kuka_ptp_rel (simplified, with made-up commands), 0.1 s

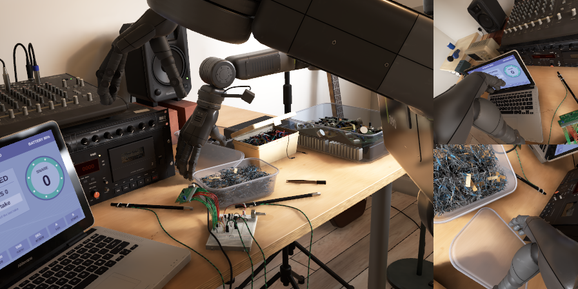R joints 67 78 -63 109 81 -67 -27, 449 -390 33, -4 -36 -93, 58 75 -32, 96, tips 14 -23 117, 21 116 118, 4 115 120, -13 112 119, -28 108 100. L joints 126 11 -89 94 79 -90 84, 502 -52 286, 0 0 -100, -100 0 0, 96, tips 15 12 123, 21 -106 124, 4 -106 125, -13 -107 122, -28 -104 102. Torso joints 179. Camera 324 667 442, 9 -94 -33, -100 -7 -7

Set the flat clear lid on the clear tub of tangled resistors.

R: PTP_REL {A1 0.99, A2 -1.13, A3 0.05, A4 -0.31, A5 -0.84, A6 -2.79, A7 0.46}
